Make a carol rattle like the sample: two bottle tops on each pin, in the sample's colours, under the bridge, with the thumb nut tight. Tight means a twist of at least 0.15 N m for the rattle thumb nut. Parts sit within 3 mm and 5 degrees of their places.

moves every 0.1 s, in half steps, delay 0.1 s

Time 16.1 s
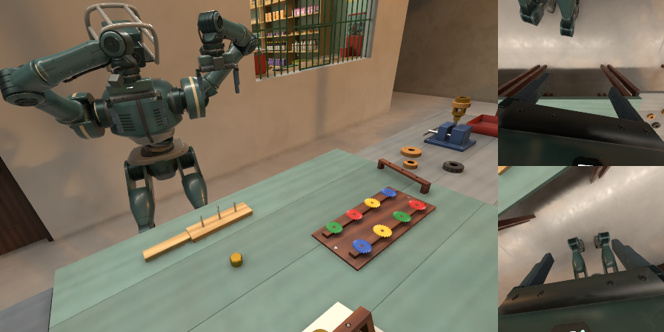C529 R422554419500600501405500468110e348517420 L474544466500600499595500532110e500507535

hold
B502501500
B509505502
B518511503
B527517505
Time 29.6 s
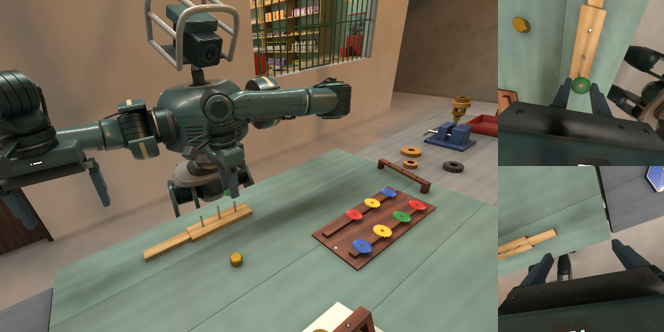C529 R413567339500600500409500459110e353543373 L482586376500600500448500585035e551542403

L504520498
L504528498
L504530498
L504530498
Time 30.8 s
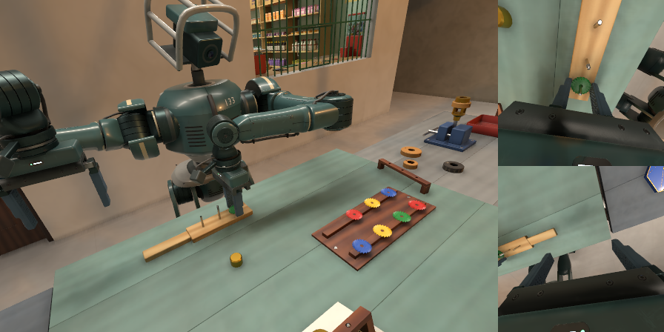C529 R413567339500600500409500459110e353543373 L483600375500600500447500585035e553550403

L500500500500500500513
hold
hold
hold
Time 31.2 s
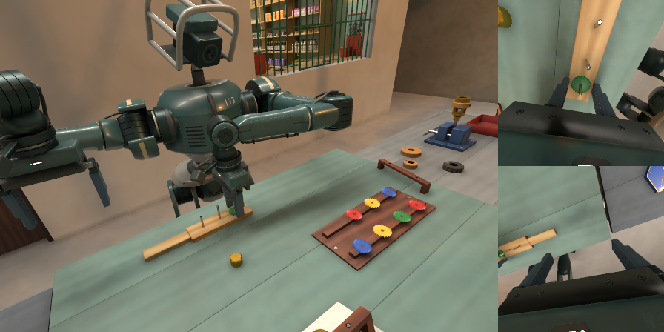C529 R413567339500600500409500459110e353543373 L483600375500600500447500585048e553550403

L500496500
L500484500
L501466499
L508436497
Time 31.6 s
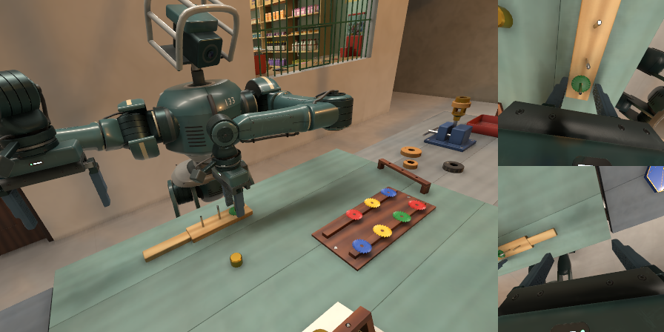C529 R413567339500600500409500459110e353543373 L483599375500600500447500585048e553549403

L522412494
L563424488
L604450480
L628478475e574478562
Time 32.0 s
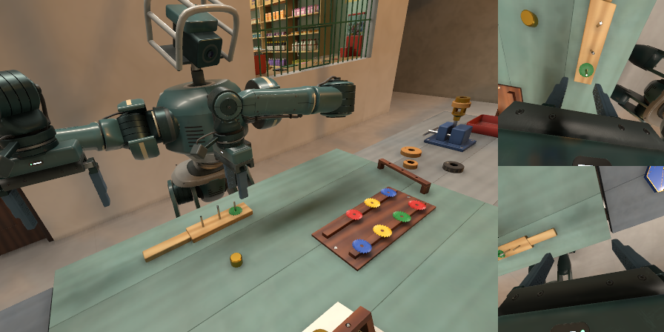C529 R412567339500600500409500459110e353543373 L489584374500600500447500585048e556542406

L632490474e571486565
L632498474e562504559
L634502473e552516552
L635502474e544512550
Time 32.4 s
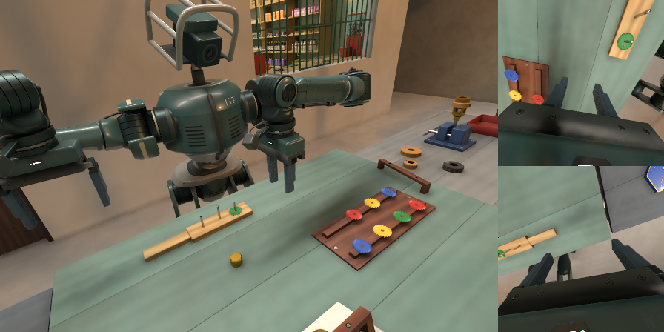C529 R413567339500600500409500459110e352543373 L517581369500600500447500585048e571540419

L635500474
L632498474
L634500473
L634504473
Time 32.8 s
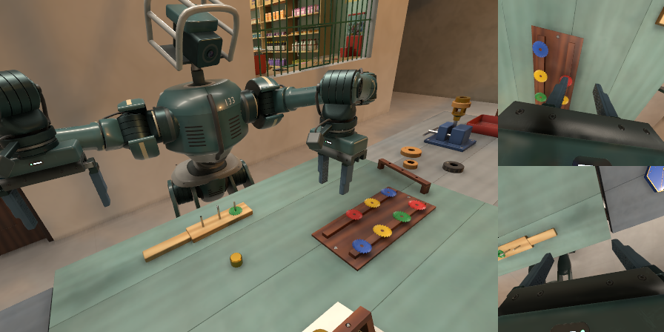C529 R413567339500600500409500459110e353543373 L546581364500600500447500585048e579543429

L629512474
L614530476
L593546481
L556548487
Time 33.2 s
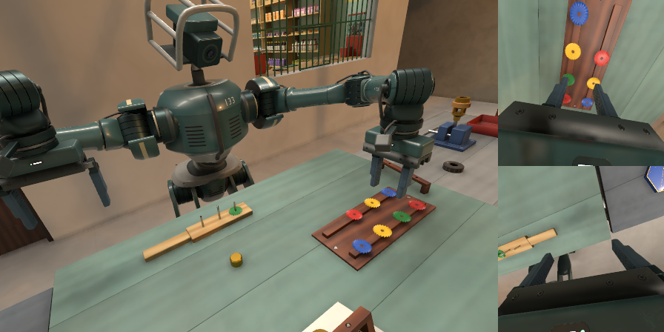C529 R413567339500600500409500459110e353543373 L573584359499600500447500585048e581545432

L524538492
L503522497
hold
L500500500
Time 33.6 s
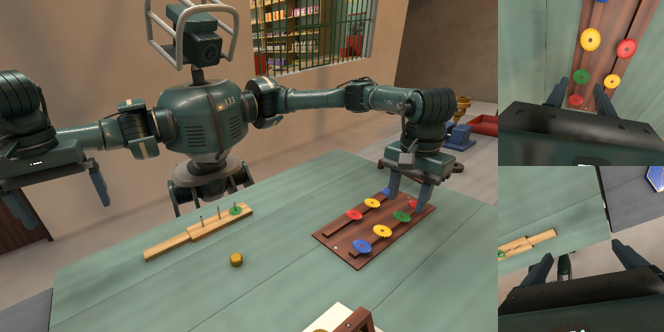C529 R413567339500600500409500459110e353543373 L581592357500600500447500585048e582549432

hold
L500502500
L499510499
L497520500
L499532501
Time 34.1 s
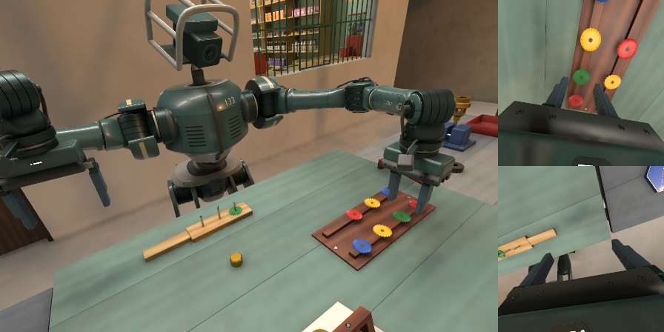C529 R413567339500600500409500459110e353543373 L581593357500600500447500585048e582549432

L500538500
L500532500
L497522500
L499510501
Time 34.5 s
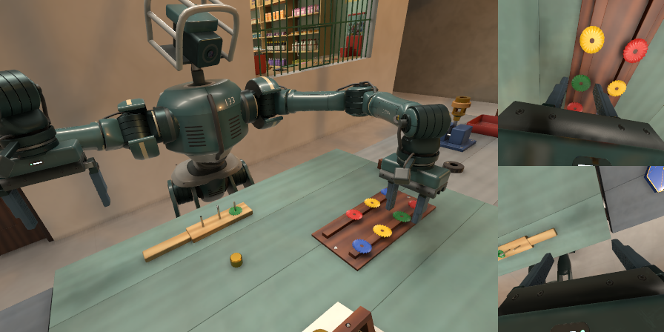C529 R413567339500600500409500459110e353543373 L580600357500600500447500585048e582552432

L500504500
hold
hold
L500500500500502500482
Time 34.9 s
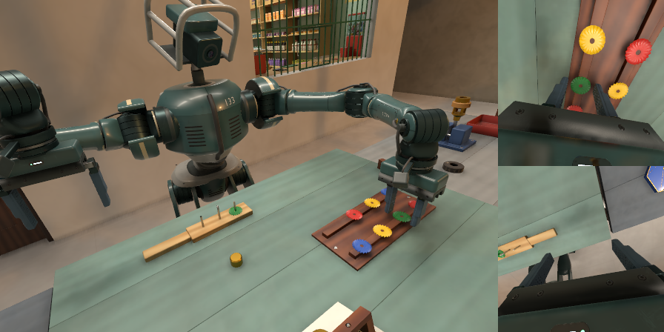C529 R413567339500600500409500459110e353543373 L580601357500600500447500585048e582553432

hold
hold
hold
L500496500
L500484500500500500493
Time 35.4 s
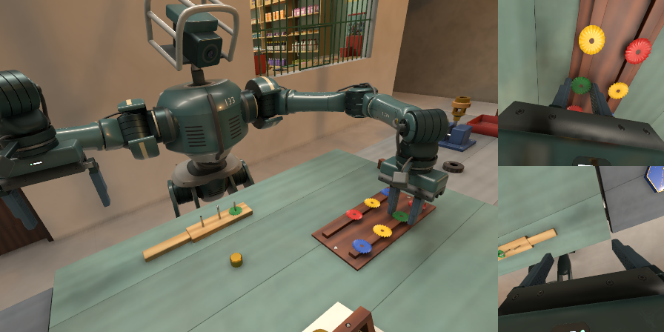C529 R413567339500600500409500459110e353543373 L580601357500600500448500585035e582553432

L497468500500500500504
L490440502
L475422503
L437430512
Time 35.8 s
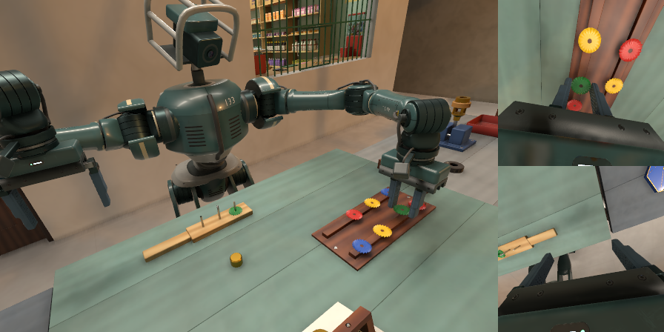C529 R413567339500600500409500459110e353543373 L580594358500600500448500585035e582550432

L399454520501498501500e496476499
L376478526e494482494
L372492527
L371500526
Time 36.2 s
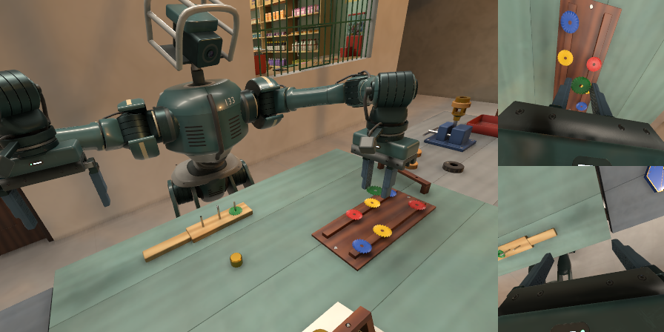C529 R413567339500600500409500459110e353543373 L561583361500600500447500585035e581544431

L371500526
L371500526
L372498525
L372498525
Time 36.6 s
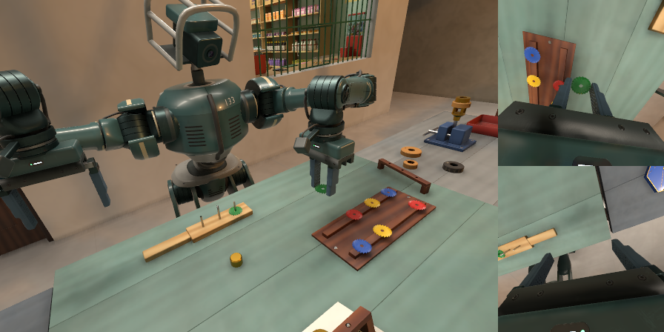C529 R413567339500600500409500459110e353543373 L534583366500600500447500585035e577543425

L372500525500500500500
L371500526e441480446
L375502524e434478448
L385508523
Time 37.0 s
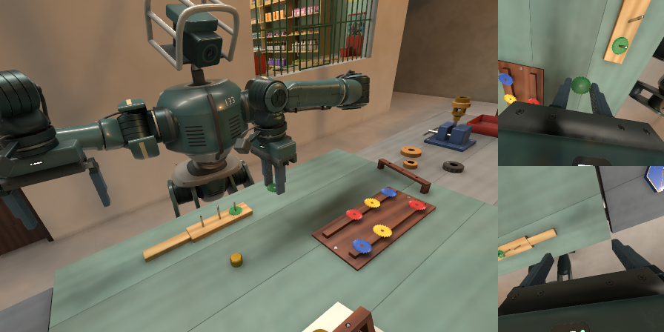C529 R413567339500600500409500459110e353543373 L506582371500600500447500585035e566540414

L400514521
L431518514
L463520507
L487514502
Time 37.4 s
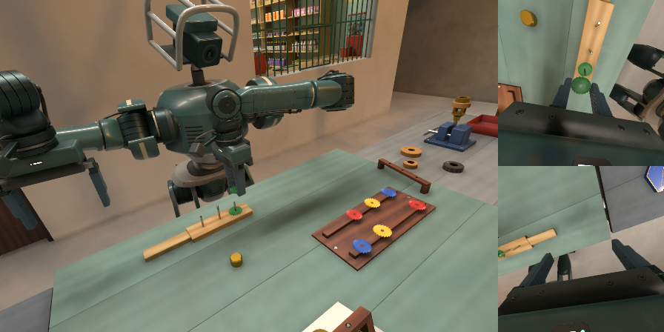C529 R413567339500600500409500459110e353543373 L485585375500600500447500585035e553538405

hold
L500500500
hold
L500502500
L500512500
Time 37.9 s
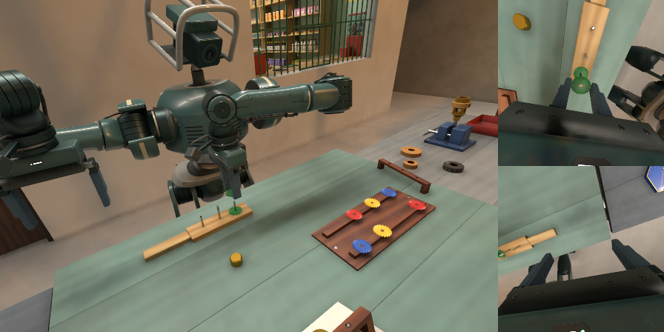C529 R413567339500600500409500459110e353543373 L483587376500600500447500585035e552539404

L500522500
L501530499
L501532499
L500532500
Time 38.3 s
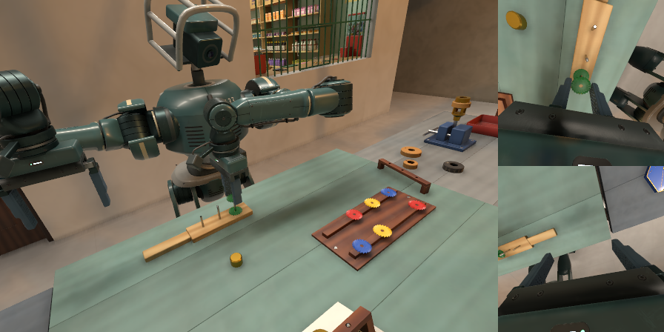C529 R413567339500600500409500459110e353543373 L483592375500600500447500585035e553541404

L499530501
L500528500
L501524501
L501514501
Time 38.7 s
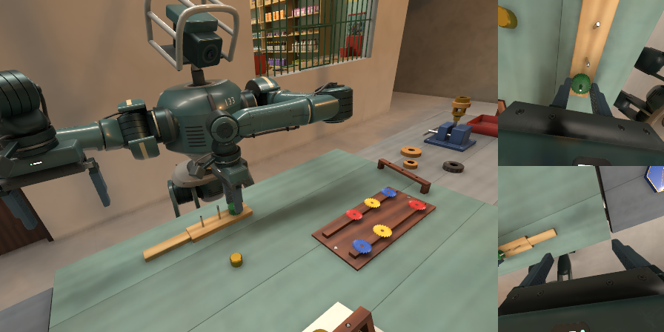C529 R413567339500600500409500459110e353543373 L483598375500600500447500585035e553545404

hold
hold
L500500500500500500513
hold
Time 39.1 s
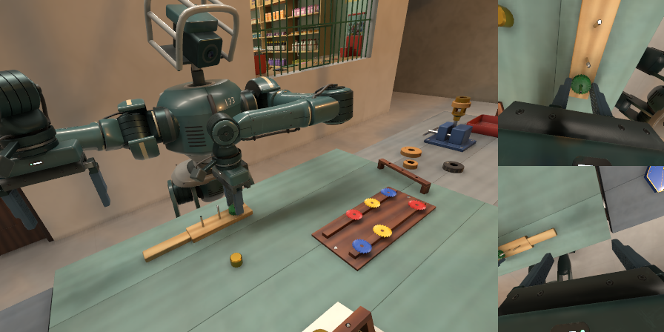C529 R413567339500600500409500459110e353543373 L483599376500600500447500585035e553546404

hold
hold
L499498499
L499486499
L500470500
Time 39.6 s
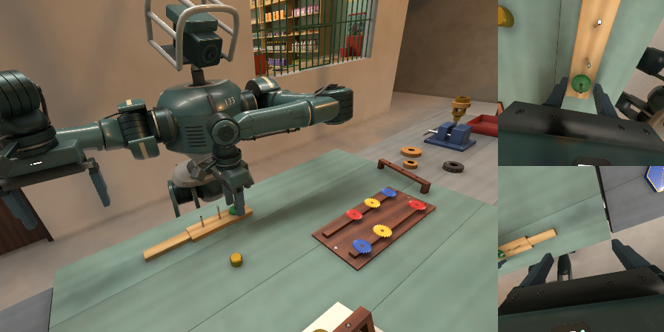C529 R413567339500600500409500459110e353543373 L483599376500600500447500585048e553546404

L504446498
L514426497
L551430490
L587446484
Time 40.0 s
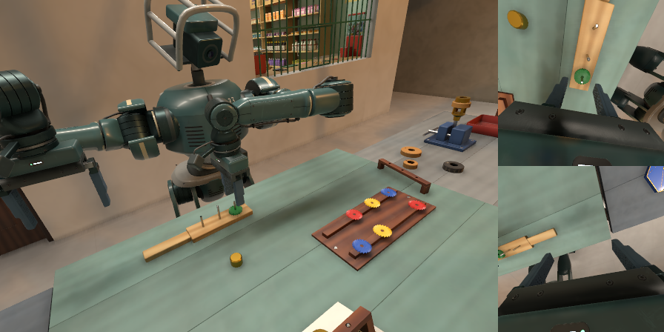C529 R413567339500600500409500459110e353543373 L485588375500600500447500585048e553540405

L611470479
L618486477
L621496477
L621500477
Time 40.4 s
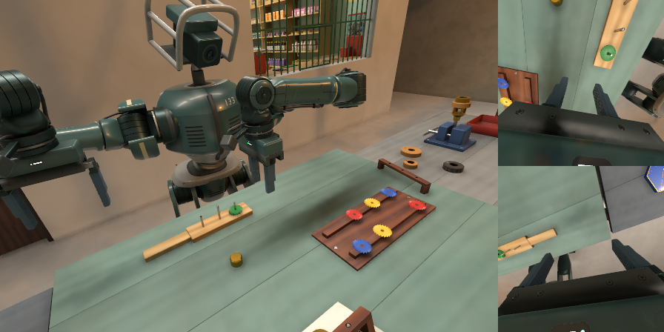C529 R413567339500600500409500459110e353543373 L506581371500600500447500585048e566539415

L621502477
L620502479
L618508477
L615516477
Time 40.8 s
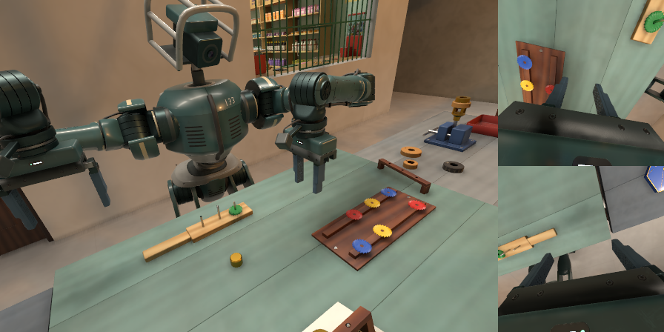C529 R413567339500600500409500459110e353543373 L532581367500600500447500585048e576543425

L599532480
L573546487
L541546492
L517534497
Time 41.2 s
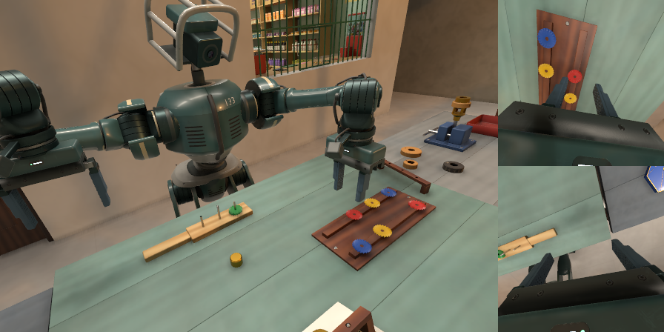C529 R413567339500600500409500459110e353543373 L553587363500600500447500585048e581547431

L503518500
hold
hold
hold
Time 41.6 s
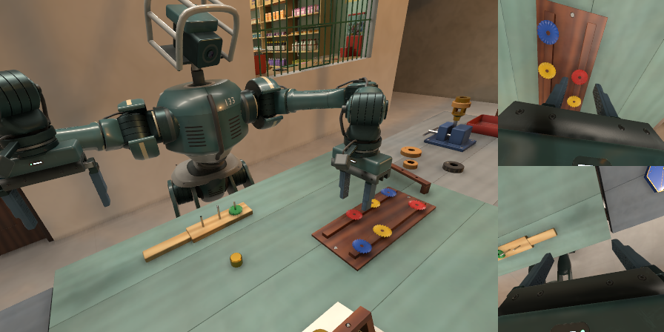C529 R413567339500600500409500459110e353543373 L555592363500600500447500585048e582549432

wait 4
L499508499
L500520497
L501532499
L503536497e501508501
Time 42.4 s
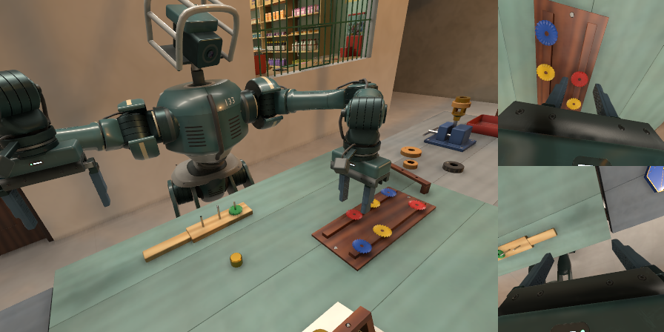C529 R413567339500600500409500459110e353543373 L555595362500600500447500585048e582550432

L501530499
L500522500
L500512500
hold
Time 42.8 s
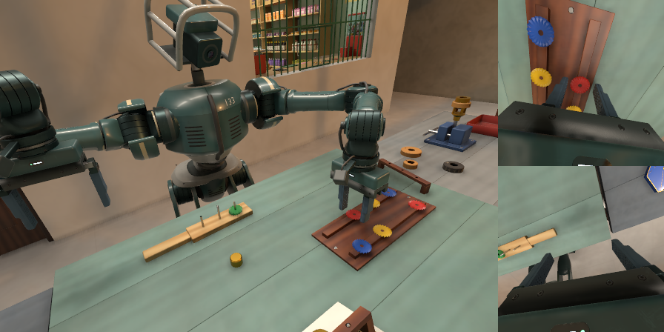C529 R413567339500600500409500459110e353543373 L555600362500600500447500585048e582552432

hold
hold
L500500500500502500482
hold
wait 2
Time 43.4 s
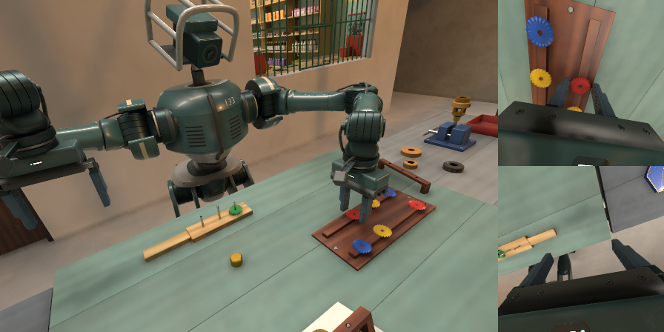C529 R413567339500600500409500459110e353543373 L555601362500600500448500585038e582552432

hold
hold
L500492500500500500493
L500480500500500500504
L494456500
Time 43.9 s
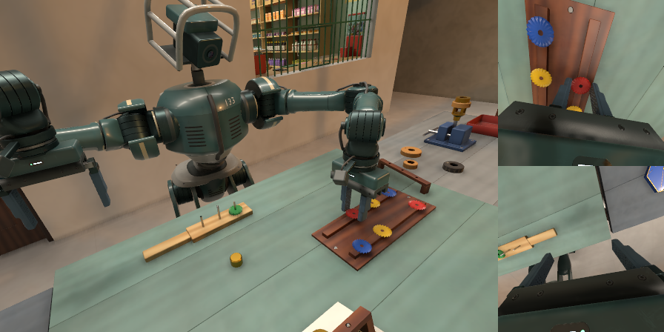C529 R413567339500600500409500459110e353543373 L555599362500600500448500585035e582552432

L486430500
L459424502
L418442508500498500500
L387466511
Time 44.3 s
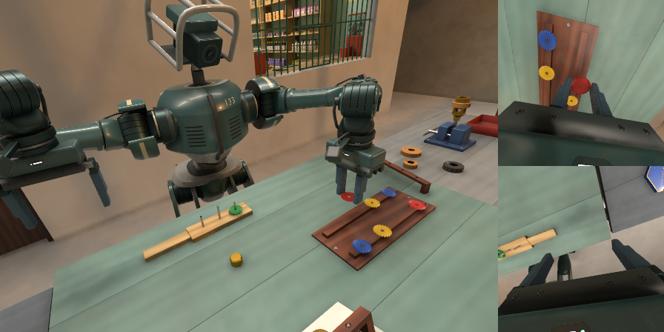C529 R413567339500600500409500459110e353543373 L549586363500600500448500585035e581547430

L377484513
L374494513
L373498512
L373498512e443482446
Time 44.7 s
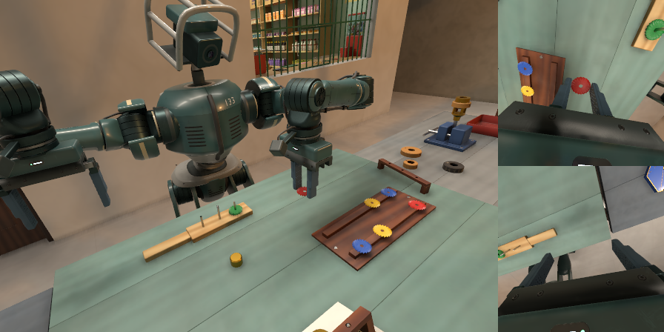C529 R413567339500600500409500459110e353543373 L523583365500600500447500585035e573543421

L373498512e434478445
L374500513
L374502513
L381504512
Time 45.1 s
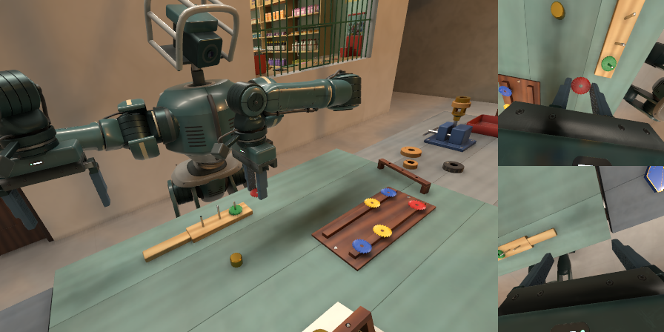C529 R413567339500600500409500459110e353543373 L496582368500600500447500585035e560539409

L393510508
L418516508
L451520506
L479516502
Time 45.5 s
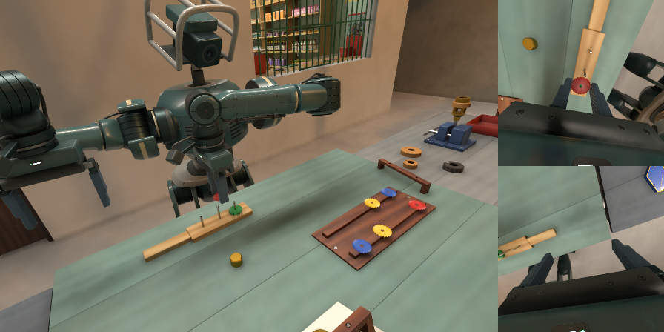C529 R413567339500600500409500459110e353543373 L475585369500600500447500585035e544538401

L493508499
hold
hold
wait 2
L501510501
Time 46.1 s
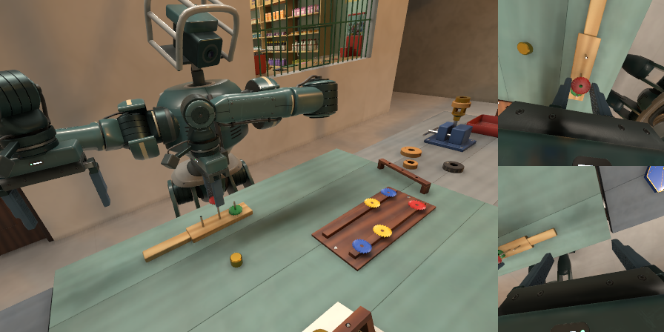C529 R413567339500600500409500459110e353543373 L473586369500600500447500585035e542539400

L500520503500498500500
L499528501
L499528501
L500528500
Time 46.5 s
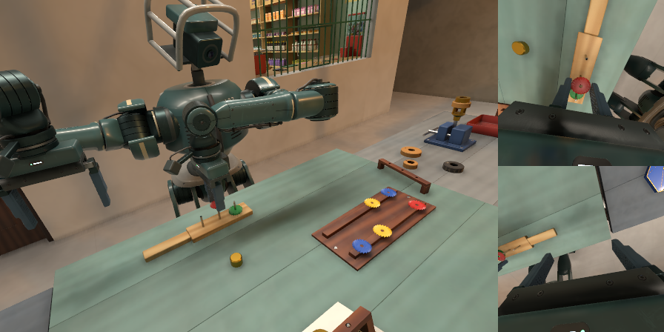C529 R413567339500600500409500459110e353543373 L473591370500600500446500584035e542541399

L500528500
L500530500
L500528500
L500526500
